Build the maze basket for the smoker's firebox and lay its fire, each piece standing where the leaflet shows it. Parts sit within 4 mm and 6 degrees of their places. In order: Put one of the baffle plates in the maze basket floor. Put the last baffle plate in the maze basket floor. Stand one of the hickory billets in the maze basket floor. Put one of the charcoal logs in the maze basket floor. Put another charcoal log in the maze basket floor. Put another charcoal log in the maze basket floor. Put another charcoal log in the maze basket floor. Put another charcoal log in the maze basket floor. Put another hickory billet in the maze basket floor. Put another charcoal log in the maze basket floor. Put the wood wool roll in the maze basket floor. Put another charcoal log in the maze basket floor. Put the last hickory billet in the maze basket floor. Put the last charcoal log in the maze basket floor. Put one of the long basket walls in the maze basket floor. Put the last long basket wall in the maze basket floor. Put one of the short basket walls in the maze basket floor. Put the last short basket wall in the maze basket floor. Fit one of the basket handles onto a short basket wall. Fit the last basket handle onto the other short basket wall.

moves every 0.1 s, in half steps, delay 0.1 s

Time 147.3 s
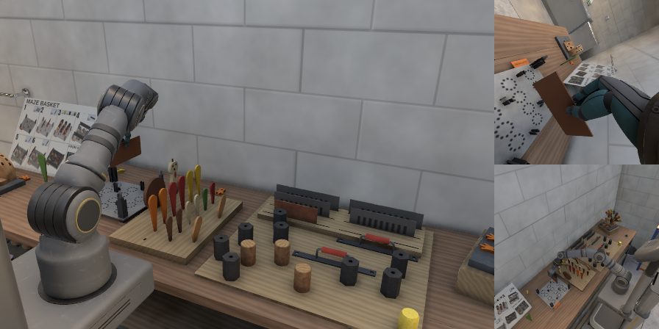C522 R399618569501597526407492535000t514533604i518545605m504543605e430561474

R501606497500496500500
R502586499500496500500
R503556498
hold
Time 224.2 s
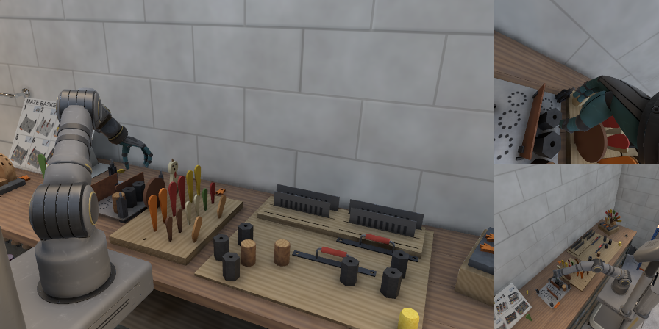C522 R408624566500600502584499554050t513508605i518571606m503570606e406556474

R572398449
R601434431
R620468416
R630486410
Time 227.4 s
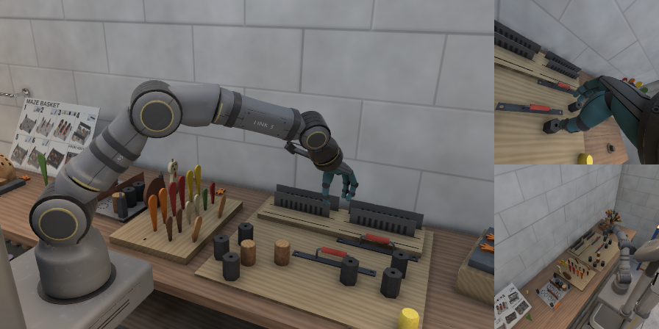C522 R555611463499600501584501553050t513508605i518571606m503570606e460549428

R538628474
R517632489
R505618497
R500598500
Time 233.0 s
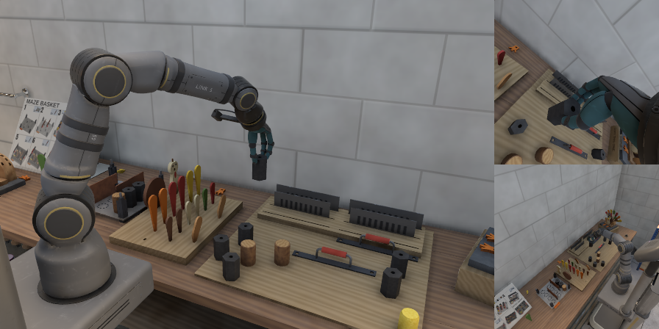C522 R506597502501600500555500584034t512514605i518560605m504560605e434533431

R372500601500480500500
R374500600500480500500
R371500599500480500500t501513498i500493499
R371500599500480500500
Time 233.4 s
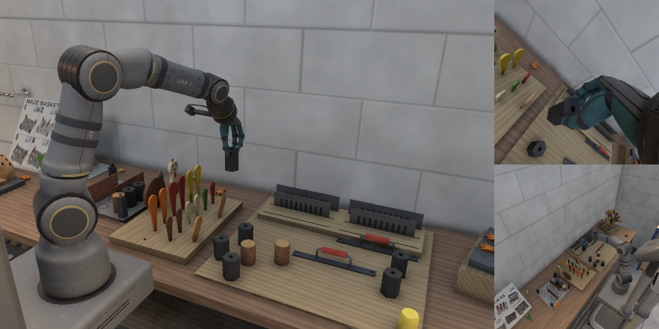C522 R484597519501600500545500589034t512514605i518560605m504560605e429532434

R374500600500480500500
R374500600501480502500
R374500600501480502500
R372500601501480502500
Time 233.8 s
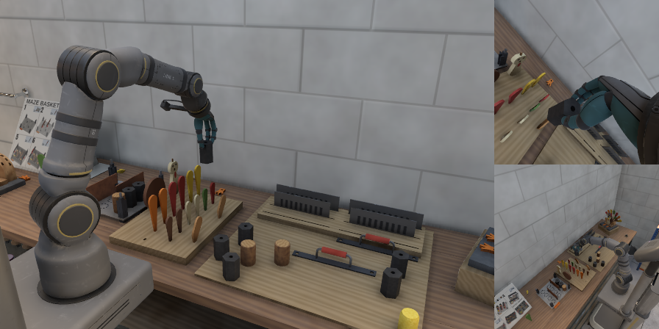C522 R465598535502600499535500594034t512514605i518560605m504560605e428533440

R372500601500480500500
R372500601500480500500
R374500600500480500500t502513498
R373500598500480500500
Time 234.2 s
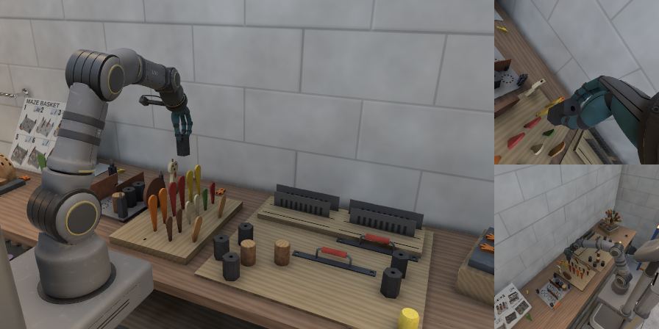C522 R446598550501600499525500597034t512514605i518560605m504560605e427537450

R373500598502480499500
R373502598503480501500
R377516597503480501500
R384538590501480502500
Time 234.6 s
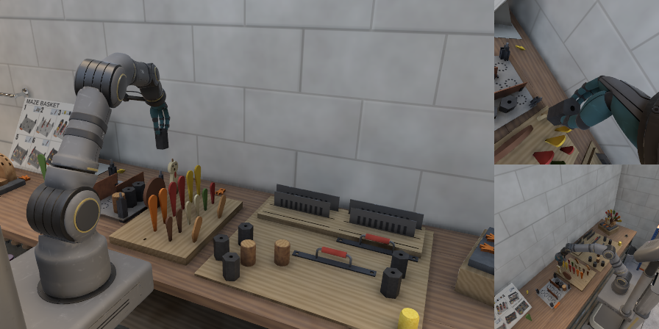C522 R427598565502600499515500599034t514514605i518560605m504560605e424545462

R410576571500480500500e481574574
R439608549500480500500e495566555
R468630525502480499500
R488634510503480501500
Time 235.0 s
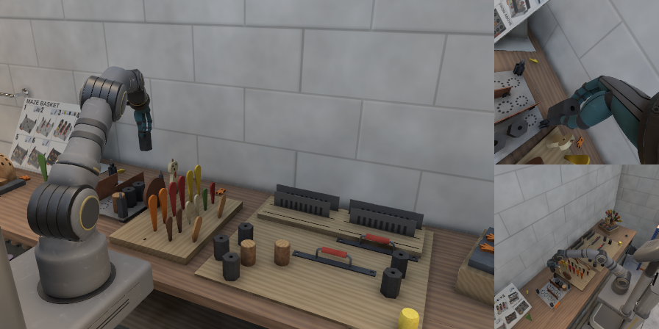C522 R413609576502600499504501600034t514514605i518560605m504560605e422555473

R497620502503482501500
R502598499501486502500
R502564499
R503534498500496500500
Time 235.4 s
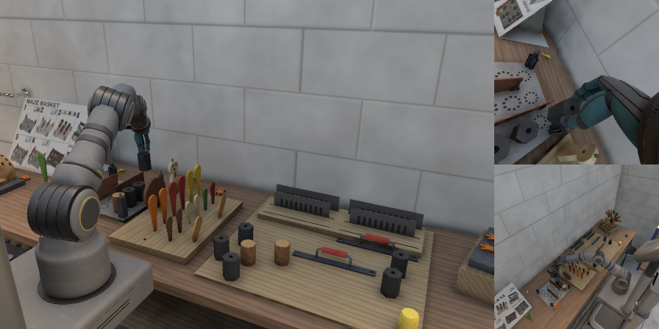C522 R412627577502600500495500600034t514514605i518560605m504560605e424560476

hold
hold
hold
hold
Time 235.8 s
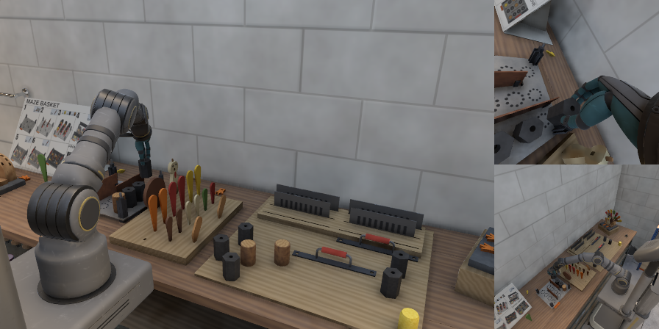C522 R412630577502600500494500600034t514514605i518560605m504560605e424561476

hold
hold
R502496499
R503496498
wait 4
R506506501499498503500t500513498m500494498
R509516504498496504500
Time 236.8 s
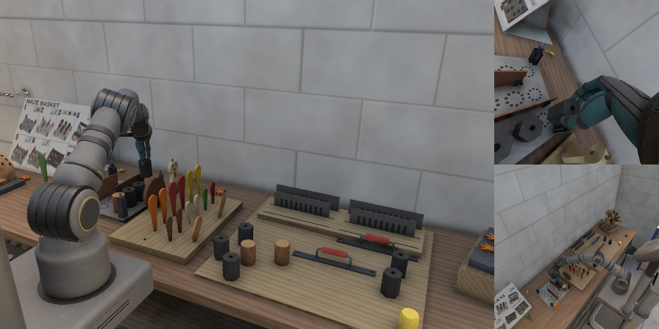C522 R412630577502600500494500600034t514514605i518560605m504560605e424561476

R509534504
R507552503
R504562500
R503568498
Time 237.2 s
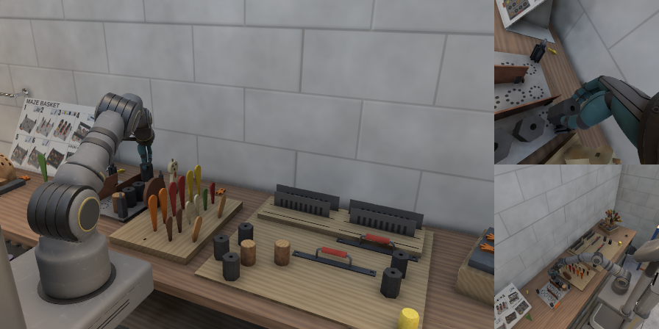C522 R413635577500600499493501600034t514514605i518560605m504560605e426563477

R502562499
R502554499
R502540499
R502528499t499510498i500495499m500496498
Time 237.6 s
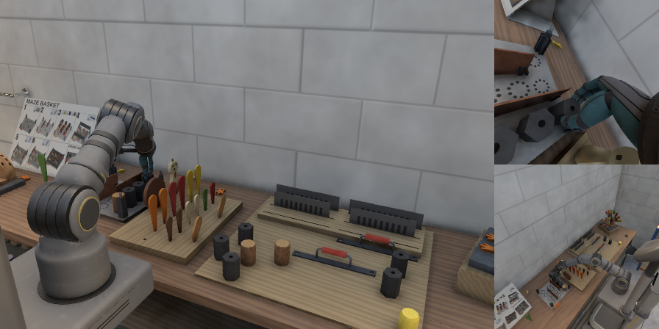C522 R413645577500600499492501600034t514514605i518560605m504560605e425568480

Rt500503500i500498500m500498500
Rt500499500i500501500m500501500
Rm500501500
Rt500499500i500502500m500502500
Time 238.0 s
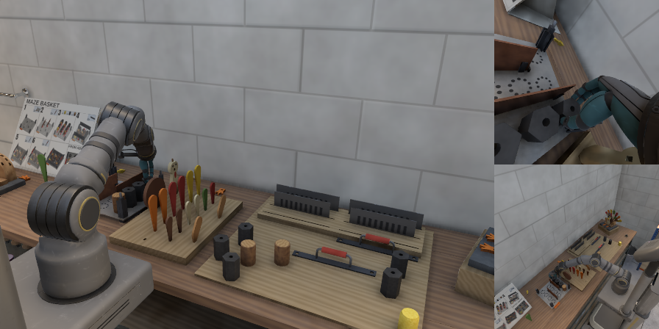C522 R413647577500600499492501600037t513512605i518562606m504562605e425569480

Rt500498500i500503500m500503500
Rt500496500i500504500m500504500
Rm500503500
Rt500499500i500503500m500503500
Rt500502500
hold
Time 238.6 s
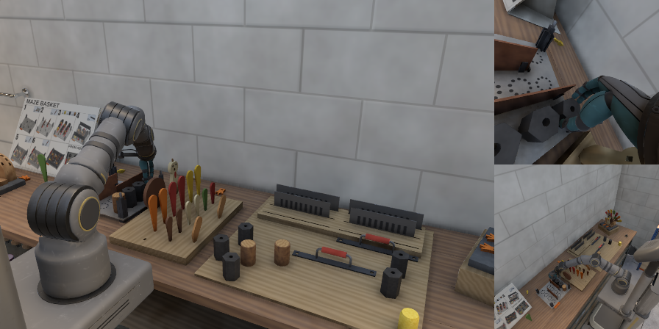C522 R413647577500600499492501600045t513509605i518566606m504566605e425569480

hold
R502476499t499502500i499500500
R502450499t499498500i499503500m500503500
R502412499500510500500t500497500i500504500m500504500
R500384500500524500500
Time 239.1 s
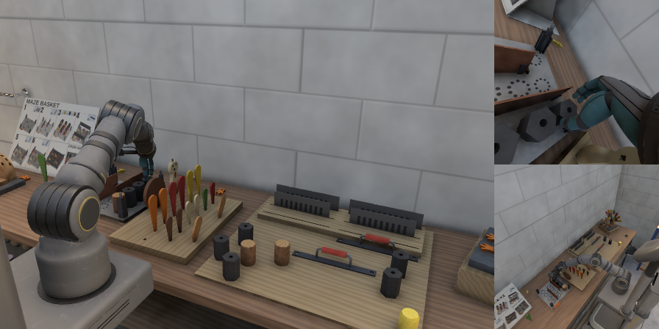C522 R413644577500600499493501600045t513510605i518568606m504568605e425568479

R500362500500538500500
R502348496500548500500
R521350484500552500500
R544364469500554500500
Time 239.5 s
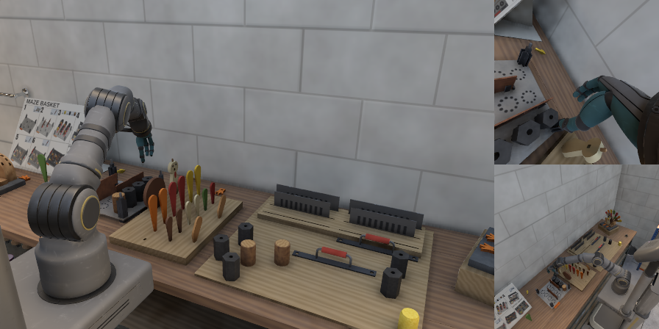C522 R413621577500600499514501599050t513508605i518570606m504571605e419557474

R580402447500554500500
R606440428500556500500
R626470415499556498500
R633488408499556498500
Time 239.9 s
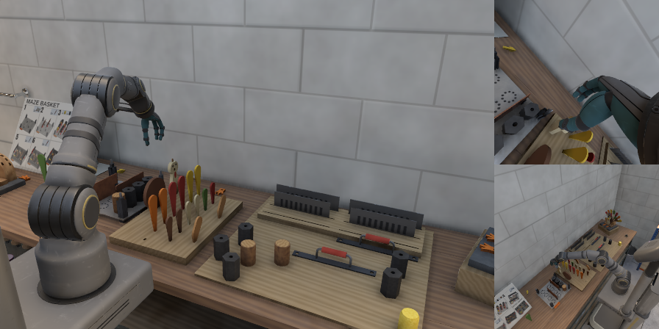C522 R427609568500600499542501591050t513508605i518570606m504571605e418547466

R637496406499556498500
R637500406500556500500
R638500407500556500500
R638500407500554500500
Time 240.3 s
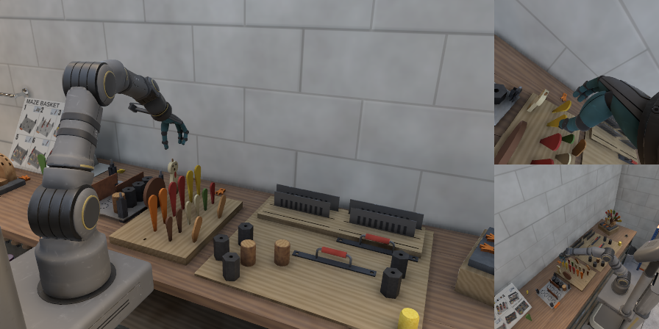C522 R444608556500600500564500577050t513508605i518570606m504571605e419542459

R637500406497554499500
R637498406497554499500
R637498406499556498500
R637500406500556500500
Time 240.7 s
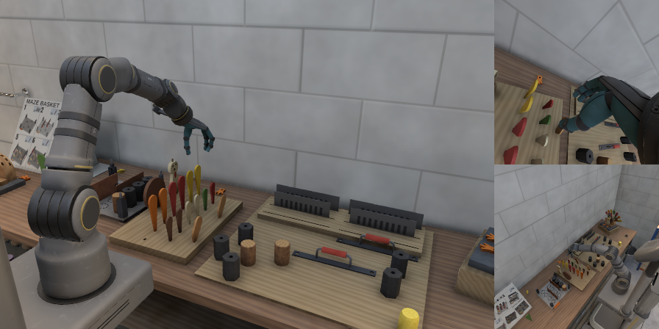C522 R467608540500600499585501553050t513508605i518570606m504571605e421538453

R635500407500556500500e527498487
R636500408500556500500
R636500408499554498500
R636500408499554498500
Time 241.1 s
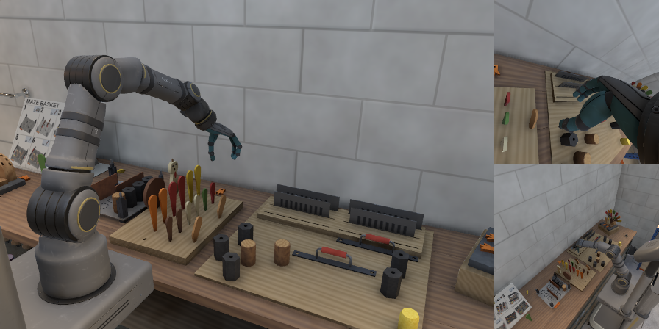C522 R485608528499600500596501530050t513508605i518570606m504571605e424538452

R635500407499554498500
R637500406500556500500
R637500406500556500500
R636498408500556500500
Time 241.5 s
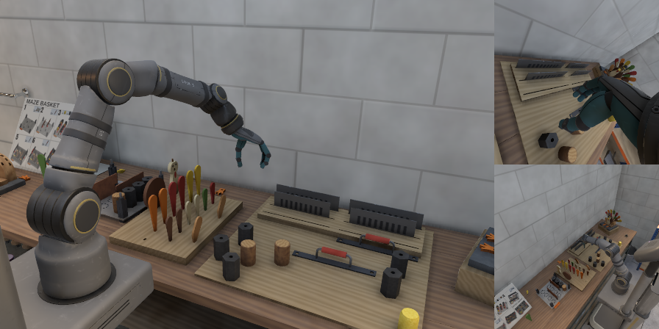C522 R508608512499600500600501498050t513508605i518570606m504571605e432541453

R629498413499556498500
R621500418499554498500
R602500430499550498500
R584500442499544498500
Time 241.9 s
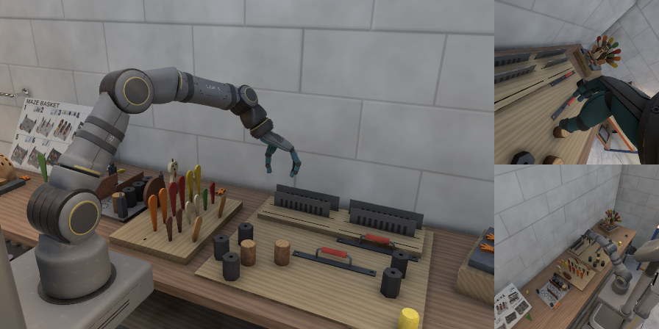C522 R527608499499600500595500469050t513508605i518570606m504571605e441547457

R553500461500530500500
R531500478
hold
hold
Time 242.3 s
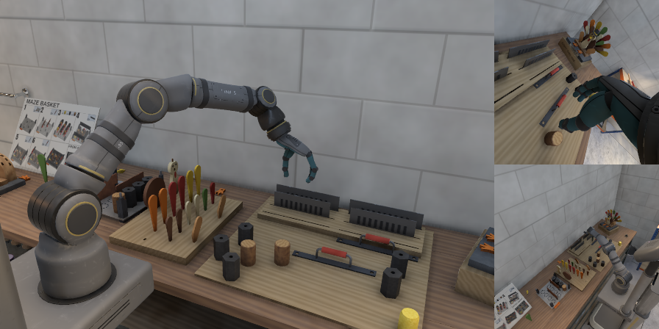C522 R534608494499600500590501457050t513508605i518570606m504571605e445551458

hold
hold
B500497500
B500489500
B500476500
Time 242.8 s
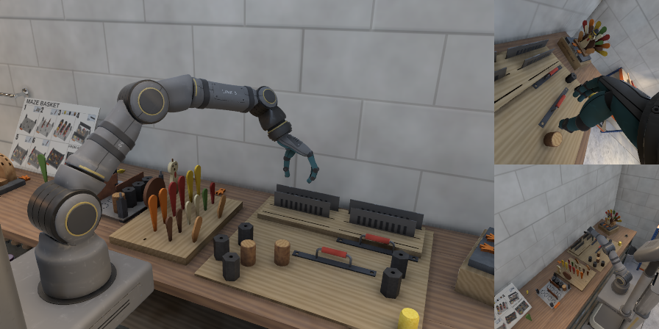C522 R535608494500600500590500457050t513508605i518570606m504571605e447551458

B500463500
B500452500
B500443501
B500436501
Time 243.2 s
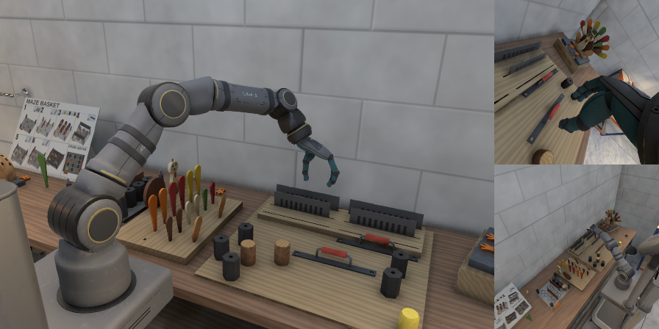C522 R548608487500600500590500457050t513508605i518570606m504571605e458551453

B501431501
B501430500
B500431500
B500435500
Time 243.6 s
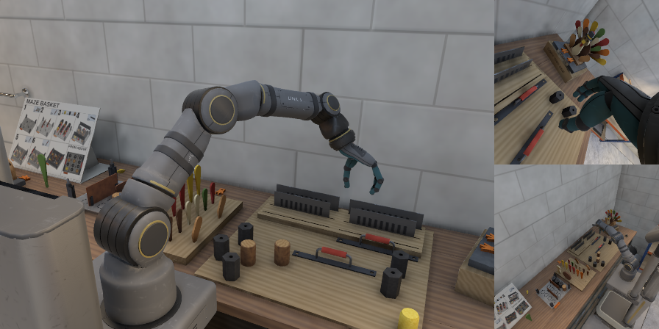C522 R577608475499600500590500457050t513508605i518570606m504571605e488551439

R497498499 B500442500
B500451500
B500463500
B500475501
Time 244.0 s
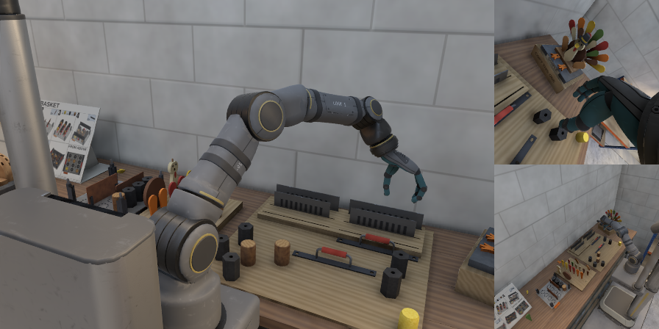C522 R595608466499600500590501457050t513508605i518570606m504571605e506551430

B500488500
hold
hold
hold
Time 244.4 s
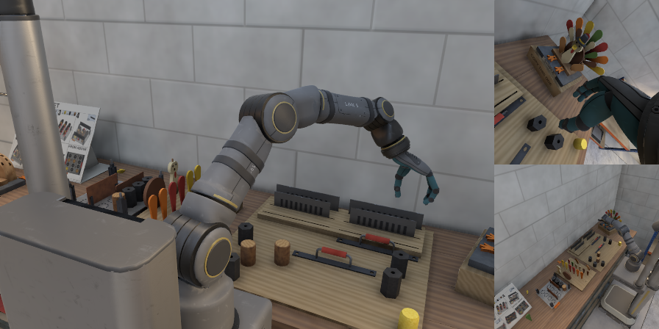C522 R597608465499600500590500457050t513508605i518570606m504571605e509551429

hold
R500526496
R498554494502502499500
R498590494
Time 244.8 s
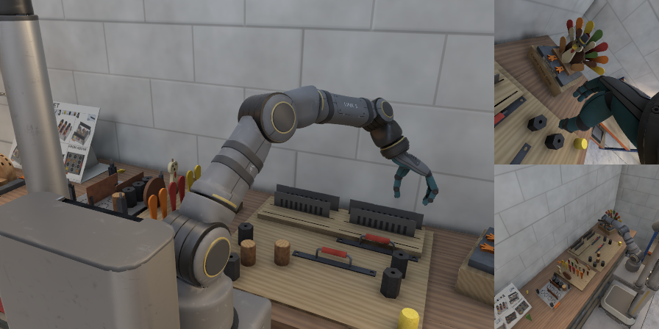C522 R597609465499600500590500457050t513508605i518570606m504571605e509551429

R500614496
R501624497
R501622497
R502608499
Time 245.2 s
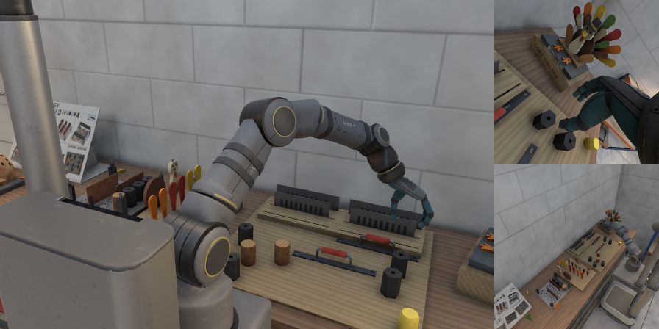C522 R597628464500600500590500456050t513508605i518570606m504571605e510556433

R500590500
R500560500
hold
hold
